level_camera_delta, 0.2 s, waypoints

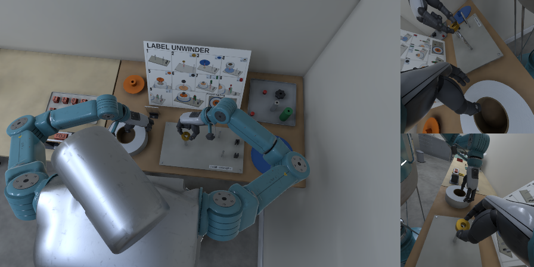R -51 931 310, -19 93 -33, -87 0 49, 17, tips 16 25 124, 16 68 126, 6 45 63. L -254 986 350, -25 97 -5, -94 -26 -21, 60, tips 15 -9 124, 21 -84 125, 4 -84 126. Base. Camera 1077, 0 95 32, 100 0 0

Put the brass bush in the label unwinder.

R495529502500500500485t501520495i503480494m500500501 L500500500500499500500t500500500i500499500 B500500500
